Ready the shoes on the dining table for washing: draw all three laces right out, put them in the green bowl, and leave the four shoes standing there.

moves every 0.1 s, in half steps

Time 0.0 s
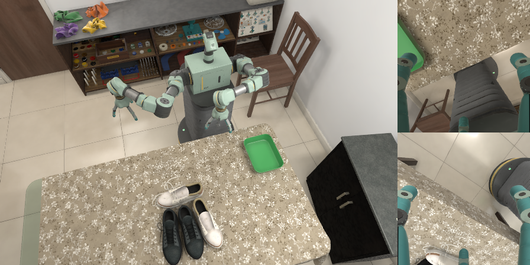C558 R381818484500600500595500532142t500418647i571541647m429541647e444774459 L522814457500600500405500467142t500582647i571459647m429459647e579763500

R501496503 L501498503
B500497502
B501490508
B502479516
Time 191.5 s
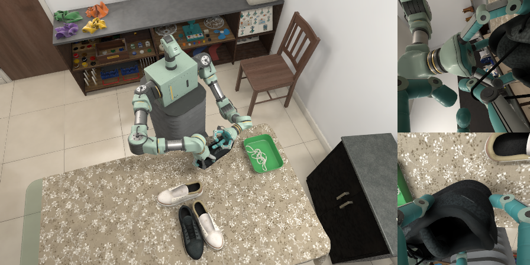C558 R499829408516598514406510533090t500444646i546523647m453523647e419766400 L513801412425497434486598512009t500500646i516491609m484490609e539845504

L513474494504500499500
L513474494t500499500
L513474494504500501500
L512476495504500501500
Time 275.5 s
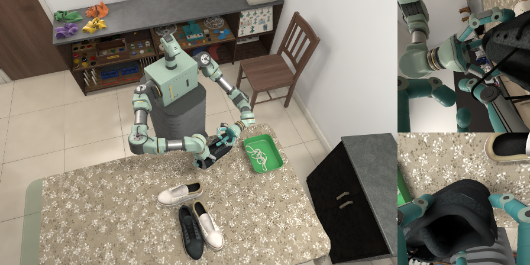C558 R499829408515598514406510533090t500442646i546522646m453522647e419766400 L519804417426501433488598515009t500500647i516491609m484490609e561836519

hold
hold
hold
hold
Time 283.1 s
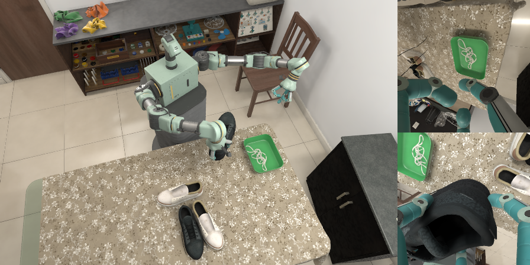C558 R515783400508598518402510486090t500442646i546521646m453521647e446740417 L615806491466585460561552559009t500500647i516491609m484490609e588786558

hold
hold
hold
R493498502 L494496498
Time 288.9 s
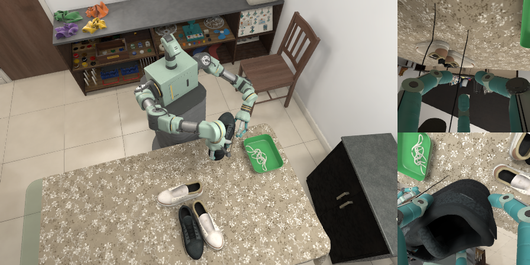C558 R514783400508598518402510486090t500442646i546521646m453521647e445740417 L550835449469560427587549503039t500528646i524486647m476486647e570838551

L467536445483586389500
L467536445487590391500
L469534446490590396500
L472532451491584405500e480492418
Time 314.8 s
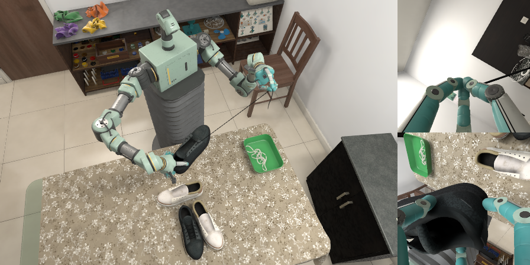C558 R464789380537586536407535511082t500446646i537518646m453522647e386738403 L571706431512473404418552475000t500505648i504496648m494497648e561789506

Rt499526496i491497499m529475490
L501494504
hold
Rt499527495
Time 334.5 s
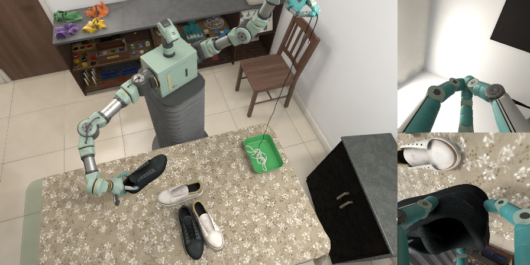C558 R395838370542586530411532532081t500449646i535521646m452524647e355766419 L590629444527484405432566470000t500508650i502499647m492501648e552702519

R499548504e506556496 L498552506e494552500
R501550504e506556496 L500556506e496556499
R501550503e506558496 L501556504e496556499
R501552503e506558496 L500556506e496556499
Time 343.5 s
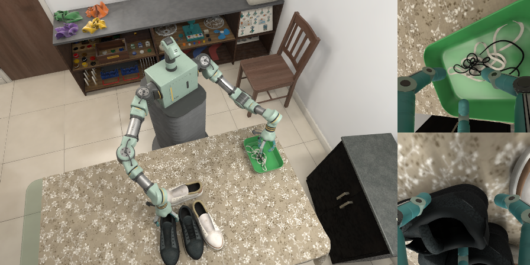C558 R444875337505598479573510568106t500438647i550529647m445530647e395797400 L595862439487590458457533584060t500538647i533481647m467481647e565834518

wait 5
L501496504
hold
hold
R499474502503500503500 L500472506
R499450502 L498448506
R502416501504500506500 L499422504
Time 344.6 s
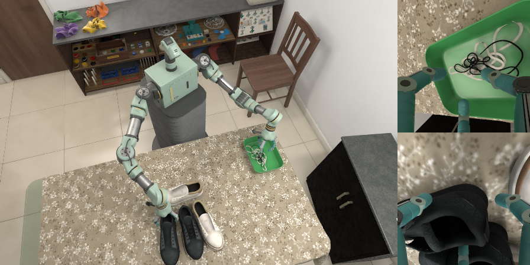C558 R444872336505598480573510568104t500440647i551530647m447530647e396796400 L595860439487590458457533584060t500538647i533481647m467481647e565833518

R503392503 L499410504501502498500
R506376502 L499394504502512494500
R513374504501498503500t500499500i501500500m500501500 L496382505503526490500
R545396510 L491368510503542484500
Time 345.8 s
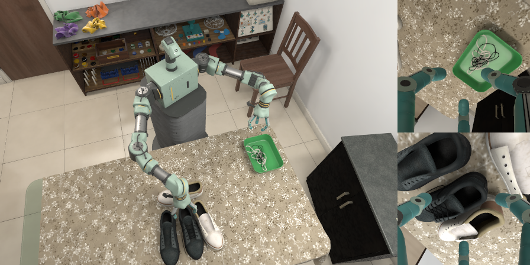C558 R471848341503598482570510571105t500439647i552530647m447531647e415784398 L577817455489595471520531593060t500538647i533481647m467481647e583800531

R503498503 L468486527e506486514
hold
hold
hold
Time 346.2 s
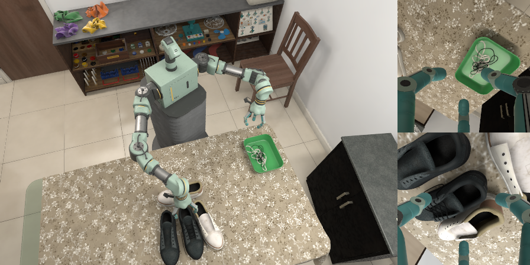C558 R471848341503598482570510571105t500439647i552530647m447531647e416784398 L573816458489596473526529592060t500538647i533481647m467481647e584798534

hold
hold
hold
hold
R497496501
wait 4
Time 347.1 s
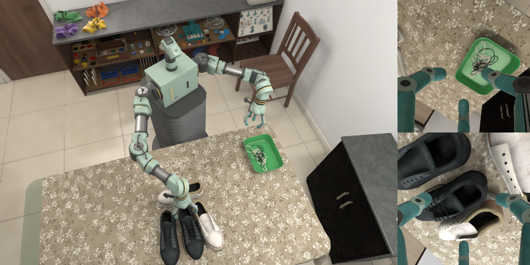C558 R471848341504598482570510571105t500439647i552530647m447531647e416784398 L573816459488596473526529592060t500538647i533481647m467481647e584798534

Lt500490502i496501502m503502502
Lt500469502i491503506m508505506
Lt500450495i486504508m513508508
Lt500442482i482507505m516510506
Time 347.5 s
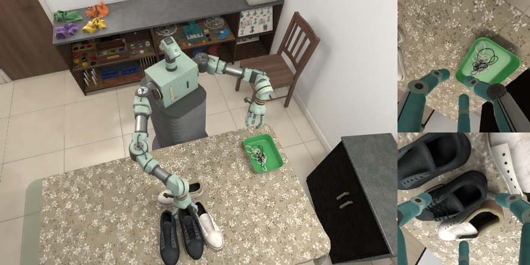C558 R471848341504598482570510571105t500439647i552530647m447531647e416784398 L573816459488596473526529592033t500509649i527482653m472484653e584797534

Lt500459482i488504503m512507503
hold
Lt500495496i495502500m503502500
Lt500504503i495504497m504502496
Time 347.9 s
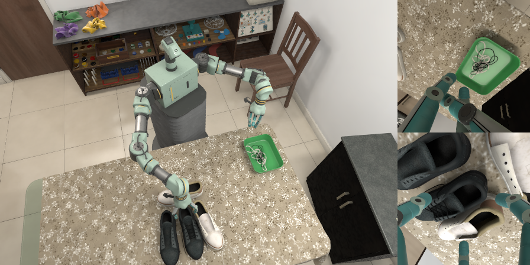C558 R471848341504598482570510571105t500439647i552530647m447531647e416784398 L573816459488596473526529592030t500469632i514487656m483491656e584797534

Lt500511508i495506485m509505485
Lt500523512i499504467m505503467
Lt500527512i504501459m496497459
Lt500518508i508497471m491494469
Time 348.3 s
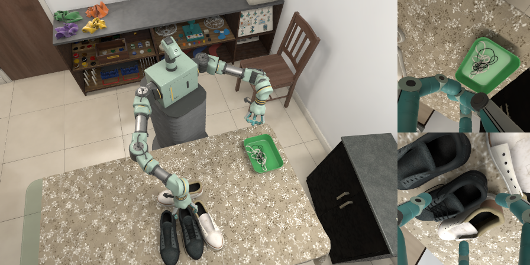C558 R471848341504598482570510571105t500439647i552530647m447531647e416784398 L573816459488596473526529592014t500486640i514494622m486495622e584797534

Lt500514507i503497481m496494480
Lt500508503i503497493m497497496
Li502498497m498499498
R497502501498498499500t500503500i498499500m502498500
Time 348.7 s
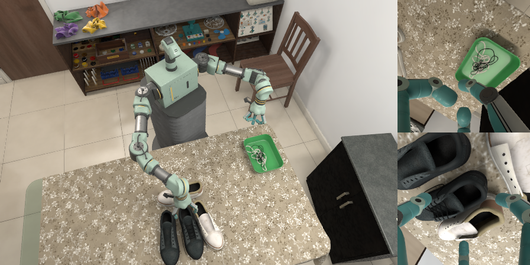C558 R471848341504598482570510571105t500439647i552530647m447531647e416784398 L573816459488596473526529592009t500499646i516491609m484491610e584798534

R494524498499492497500t500507500i493496500m506496500 Lt500501500
R489552496497484497500t500502500i498499500m502499500
R487570496497482495500t500506500i492495500m508496500
R489578496t500498500i502501500m499501500
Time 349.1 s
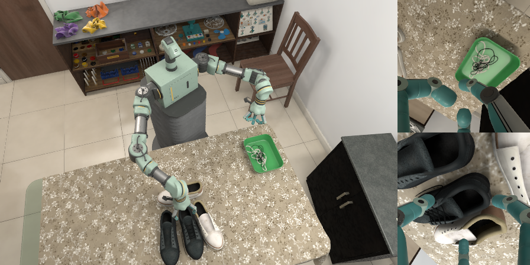C558 R470855340506598482565510575092t500445647i546526647m453527647e414787398 L573816459488596473526529592009t500500646i516490609m483491608e584798534

R494574500499492497500
R497568501t500497500
R499548504
hold
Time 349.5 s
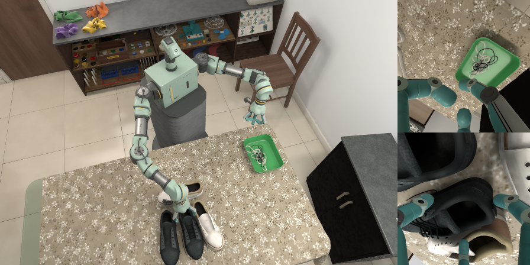C558 R470865340507598482563510577099t500442647i550529647m450529647e414793398 L573816458488596473526529592009t500500646i516490609m483491608e584798534

hold
hold
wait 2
R499500502
R499504502
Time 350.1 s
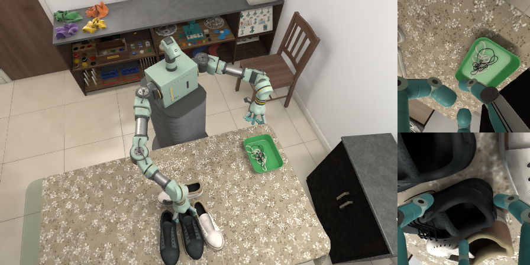C558 R470866340507598481563510577099t500442647i550529647m450529647e414794398 L573816459488596473526529592009t500500646i516490609m483491608e584797534

R499508504
R499510504
R499512504
R499512504
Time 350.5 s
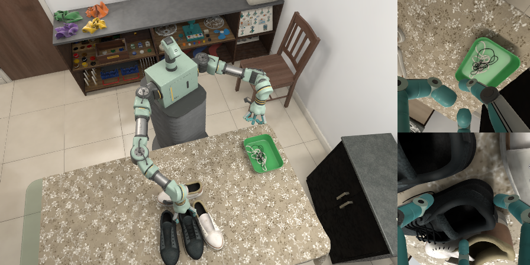C558 R470868340507598481563510577099t500442647i550529647m450529647e414795399 L573816459488596473526529592009t500500646i516490609m483491608e584798534

R499514504
R497514503
R497514501
R497512501
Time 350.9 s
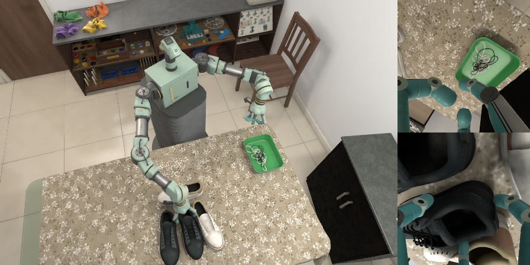C558 R470870340507598482563510577099t500442647i550529647m450529647e415797399 L573816459488596473526529592009t500500646i516490609m483491608e584798534

R497512501
R495514503
R495516503m499500499
R495516503
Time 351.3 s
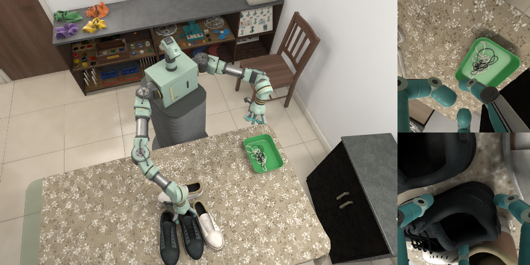C558 R469872340508598481563510577099t500442647i550529647m450529647e415798399 L573815459488596473526529592009t500500646i516490609m483491608e584798534

R495518503
R496518501m501500500
R497518501m502499501
R497518503m503499501
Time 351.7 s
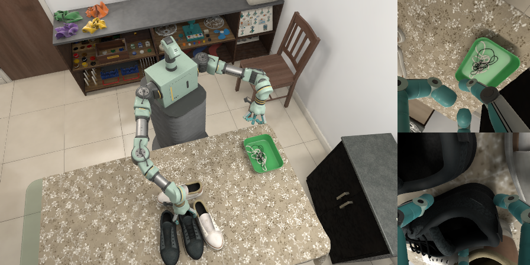C558 R469874340509598481563509577101t500442647i550529647m447530646e414799399 L573815459488595473526529592009t500500646i516490609m483491608e584798533

Rm504499501
Rm505498501
hold
Rm506498502
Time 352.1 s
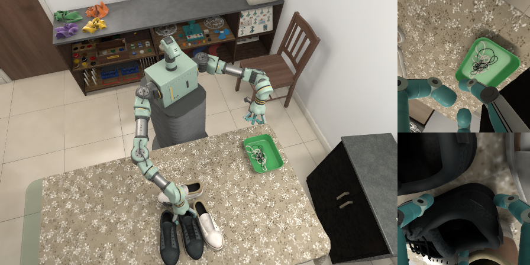C558 R469875340510598481563508577101t500442647i550529647m447530646e414800399 L573815459488595473526529592009t500500646i516490609m483491608e584798533

Rm507497502
hold
Rm508497501
Rt500503500i497498500m503499501
Rt500511500i490494500m501500500
R497510503m501500500
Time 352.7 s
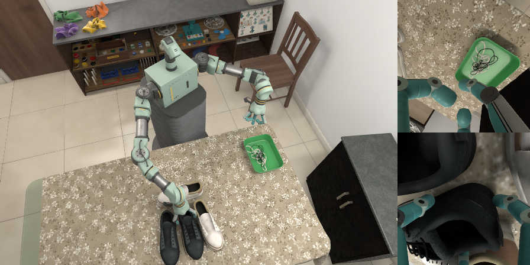C558 R469876340510598481563509577097t500446647i547527647m447531647e414800399 L573816459488596473526529592009t500500646i516490609m483491608e584798533

Rt500508500i501501500m500500499
Rt500504500m501500500
Rt500503499i492495499m509495501
Rt500513498i478487497m523486500
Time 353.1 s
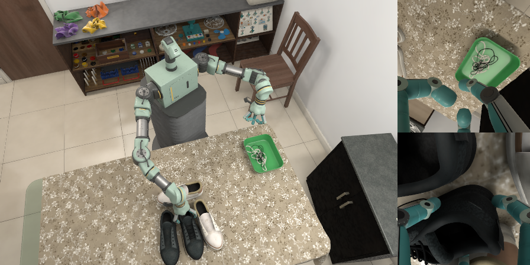C558 R469876340508598481563509577092t500453647i546527647m446532646e415800399 L573815459488596473526529592009t500500646i516490609m483491608e584798534

Rt500522494i467481491m535479495
Rt500525494i465482490m537478494
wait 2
R494486500i467484490m536478493
R490472499
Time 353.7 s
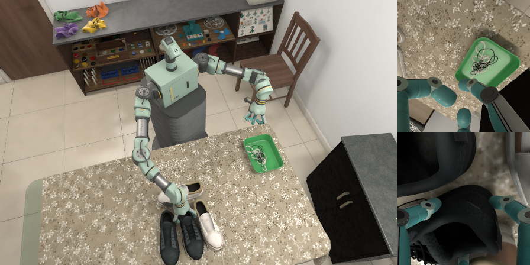C558 R469876340508598481563510577088t500454646i544524646m448530646e415800399 L573816459488596473526529592009t500500646i516490609m483491608e584798534

R490450499
R491430501
R497400503
R499376504
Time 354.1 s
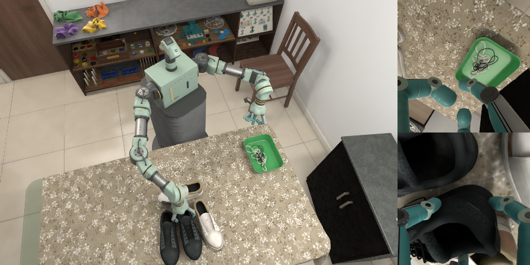C558 R467867339507598482563509577088t500454646i543524646m447530646e413796399 L573816458488596473526529592009t500500646i516490609m483491608e584797534

R501358504
R503354509498498499500i468485491m537478493
R508370521498490499500
R514390534498480499500
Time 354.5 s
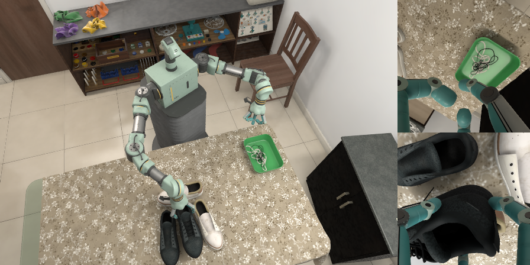C558 R468849340507598482562510578087t500454646i542524646m447529646e411785398 L573815458488596473526529592009t500500646i516490609m483491608e584797534

R519420546498468499500
R521444551498456499500
R524464556500450500500
R526474561501446498500
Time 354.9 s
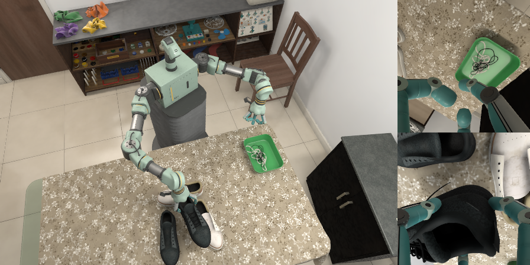C558 R471838348511598484543510590087t500454646i542524646m447529646e408779399 L573816458488596473526529592009t500500646i516490609m483491608e584797534

R528480564501444498500
R528484568501444498500
R530484569499444497500
R530484569499444497500
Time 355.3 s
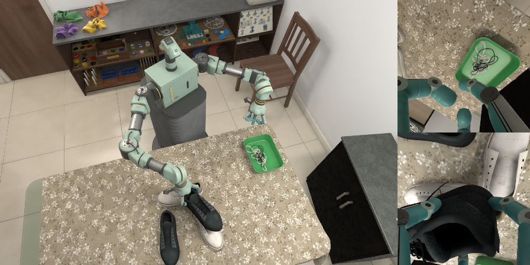C558 R476837357515598489516509598087t500454646i542524646m447529646e405778399 L573816458488596473526529592009t500500646i516490609m483491608e584797534

R530484569499444497500
R530486569501444498500
R530486569501444498500
R530486569501444498500
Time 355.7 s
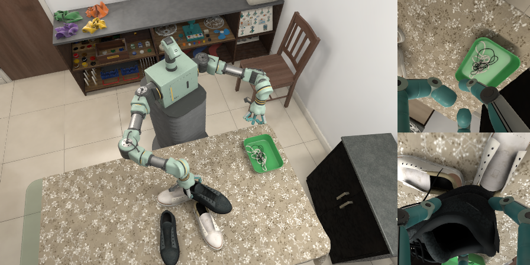C558 R480835366518598493491509599087t500454646i542524646m447529646e405777399 L573816458488596473526529592009t500500646i516490609m483491608e584797534

R530486569501444498500
R530486569501444498500
R530486569501444498500
R530486569501444498500 L494496500500502500500
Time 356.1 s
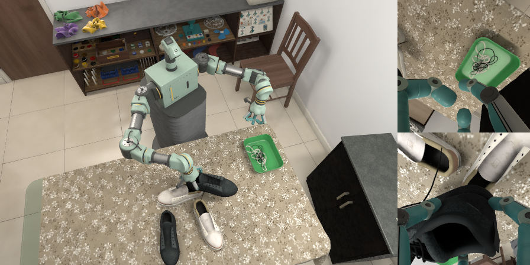C558 R485834376519598499462508592087t500454646i542524646m447529646e406776399 L573816458488596473526529592009t500500646i516490609m483491608e584797534

R531486567501444498500 L476494490500508500500
R531486567501444498500 L451488476498516499500
R531486567501444498500e535484501 L419484457496526499500
R530486569501444498500i469485492m537477493 L394478443496534499500
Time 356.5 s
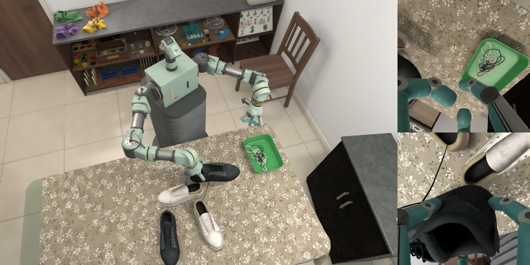C558 R490832387518598506435508575087t500454646i542525646m447529646e410774399 L566814454486595473534530589009t500500646i516490609m483491608e583797530

R528486568503444499500 L377476433496540501500e459496400
R530484569503444499500 L370474428496542501500e454486397
R529484566503446499500 L368474426494542500500e449480397
R530486569503446499500 L368474426494542500500e443476397
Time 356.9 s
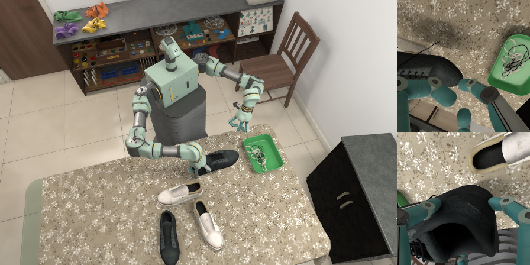C558 R495831397515598511416507553087t500454646i542525646m447529646e415771400 L547811443481595475552532579009t500500646i516490609m483491608e577794516

R529488566503448499500 L368474428494542500500e433482394
R528486562503450499500t499524494i470485493m538478493 L371474431494540500500e425488394
R519488544501464496500 L387476440496536501500
R512492529501478498500 L410482452496528501500
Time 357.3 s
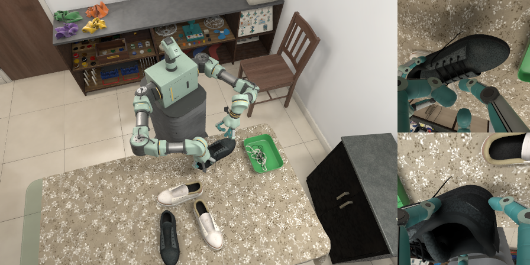C558 R499830405512598515405507532087t500454646i542525646m447529646e421770400 L528808433476594477567533566009t500500646i516490609m483491608e568791501

R504494514 L442488471497518501500
Rt499524494i471485493m539477492 L469492486
hold
R501494504503500499500 L497496501498502499500
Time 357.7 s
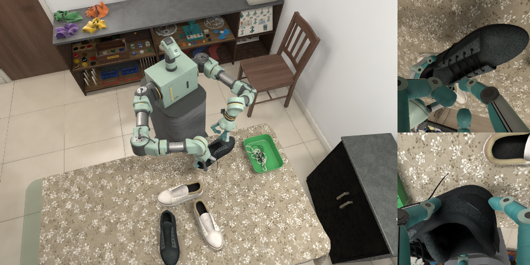C558 R499830406512598515405507529087t500454646i542524646m447529646e421770401 L523807430474594478571534562009t500500646i516490609m483491608e563790495

L499496504
hold
hold
hold
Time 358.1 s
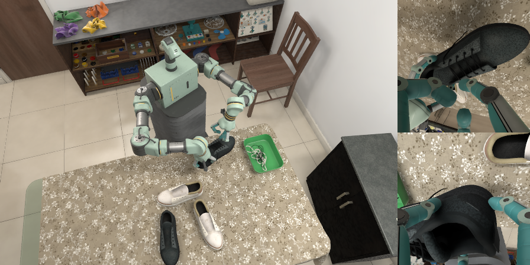C558 R499829406512598516405507530087t500454646i542524646m447529646e421770401 L523807429474594478571534562009t500500646i516490609m483491608e563790495

hold
hold
hold
hold
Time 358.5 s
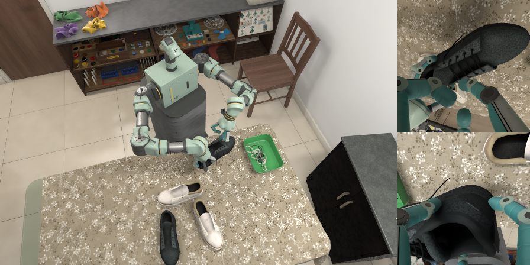C558 R499829406512598516405507530087t500454646i542524646m447529646e421770401 L523807430474594478571534562009t500500646i516490609m483491608e563790495

Rt499524494i472486494
hold
hold
hold
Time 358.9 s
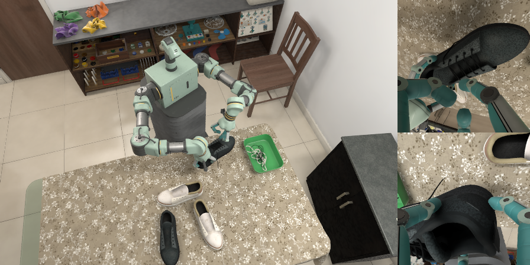C558 R499829406512598516405507530087t500454646i542524646m447529646e421770401 L523807430474594478571534562009t500500646i516490609m483491608e563790495

hold
hold
hold
hold
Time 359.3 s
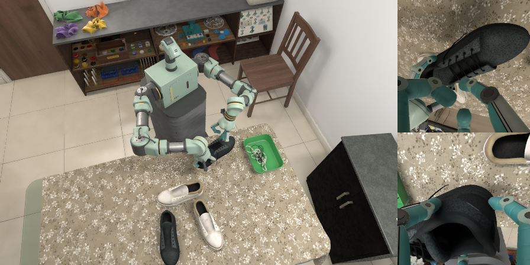C558 R499829406512598516405507530087t500454646i542524646m447529646e421770401 L523807430474594478571534562009t500500646i516490609m483491608e563790495

hold
hold
L481506500506500496500
Rt499524494i473486494m539476491 L463516497512498489500
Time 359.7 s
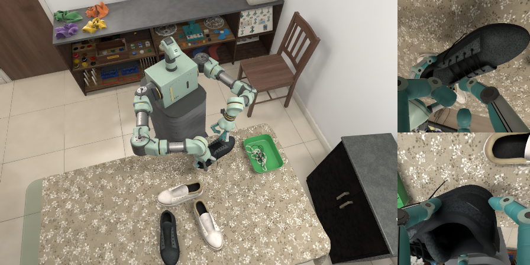C558 R499829406512598516405507530087t500454646i542524646m447529646e421770401 L522807429475594479571533562009t500500646i516490609m483491608e563790495

L447522494516498484500
L446524493518498483500
L458518495
hold
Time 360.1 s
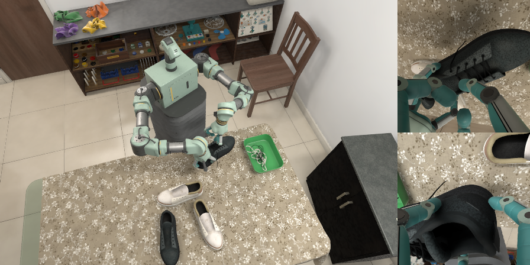C558 R499829406512598516405507530087t500454646i543524646m447529646e421770401 L515811428483598487573522565009t500500646i516490609m483491608e558786490

hold
hold
hold
hold
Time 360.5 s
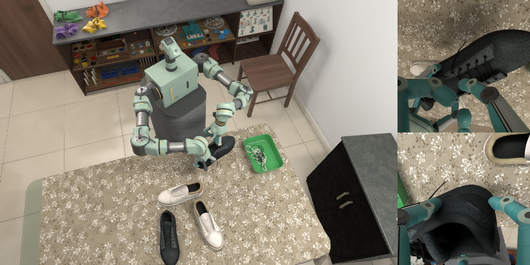C558 R499829406512598516405507530087t500454646i543524646m447529646e421770401 L514811428483598487573521565009t500500646i516490609m483491608e557786489

L499510496501502496500
L499524489504502495500
L499536483507504492500
L500540481507504492500e474526477
